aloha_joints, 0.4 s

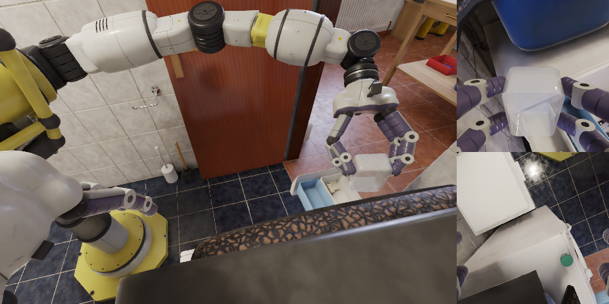R joints 112 12 -88 81 -70 100 141, 675 0 226, 0 0 -100, -34 94 0, 202, tips 29 -117 235, 29 116 235, -29 116 235, -29 -116 235. L joints 98 42 -115 37 -13 69 173, 1012 528 91, 40 -74 -54, -91 -36 -18, 70, tips 29 48 234, 29 -48 234, -29 -48 234, -29 48 234. Torso joints 500. Camera 905 68 566, -40 52 -75, 84 53 -8
[1.709, 0.740, -2.013, 0.639, -0.225, 1.208, 3.013, 0.35, 0.029, 0.048, 0.234, 0.029, -0.048, 0.234, -0.029, -0.048, 0.234, -0.029, 0.048, 0.234, 1.950, 0.210, -1.531, 1.414, -1.223, 1.739, 2.468, 1.00, 0.029, -0.117, 0.235, 0.029, 0.116, 0.235, -0.029, 0.116, 0.235, -0.029, -0.116, 0.235, 0.500]

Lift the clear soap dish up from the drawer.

done
